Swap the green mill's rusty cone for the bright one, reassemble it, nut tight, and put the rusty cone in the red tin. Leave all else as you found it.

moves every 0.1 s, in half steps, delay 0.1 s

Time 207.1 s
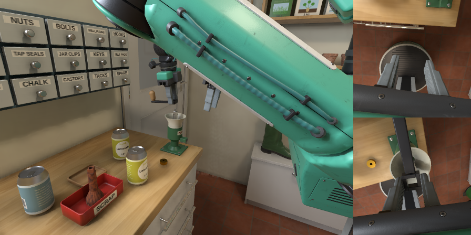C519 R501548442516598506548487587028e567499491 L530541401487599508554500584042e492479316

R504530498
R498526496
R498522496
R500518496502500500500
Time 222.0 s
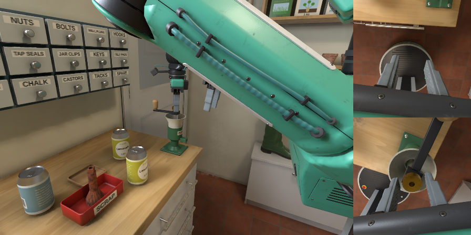C519 R502555441500600500482500598040e573507499 L530541401487599508554500584042e492479316

R502498498500576500500e500488496
R502498498500608500500
R502498498500614500500
R502498498498616500500e504480496
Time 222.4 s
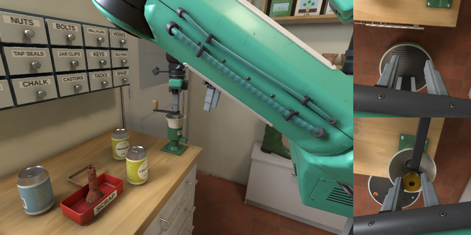C519 R502555441500600500533500594028e574505498 L530541401487599508554500584042e492479316

R502498500500616500500
R502498500500616500500
R502498500498616500500
R502498500500616500500e503478494
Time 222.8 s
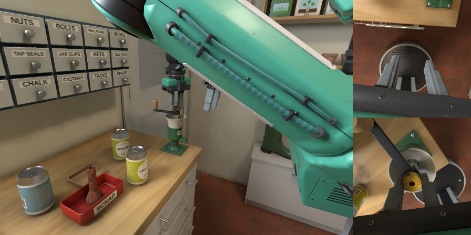C519 R501555441500600500592500538028e575501498 L530541401487599508554500584042e492479316

R504498502500616500500
R504498502500614500500
R504498502500614500500e503478492
R506498501500614500500
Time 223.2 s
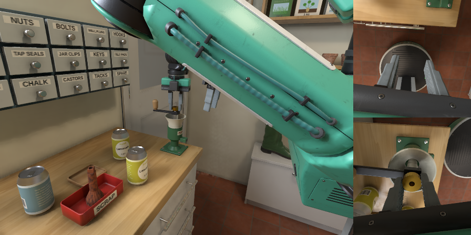C519 R501555441500600500590500457028e576496496 L530541401487599508554500584042e492479316

R506498501500614500500
R506498501500616500500e503476490
R506498499500616500500
R508498499500616498500
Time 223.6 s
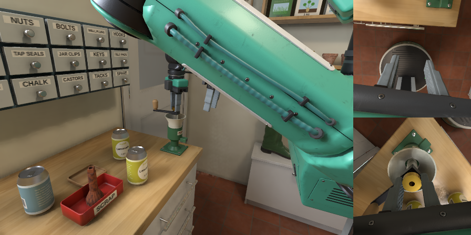C519 R501555441499600500529500404028e577490494 L530541401487599508554500584042e492479316

R508498499498614498500e503472486
R508498499498616498500
R508498497500614498500
R508498497498616498500
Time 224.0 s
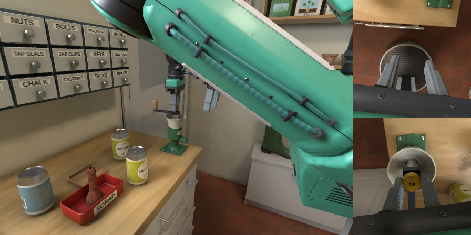C519 R501555441500600500448500415028e578484491 L530541401487599508554500584042e492479316

R508498497498616500500e502470482
R506498497498614500500e502466478
R506498495498616500500
R506498495498614500500
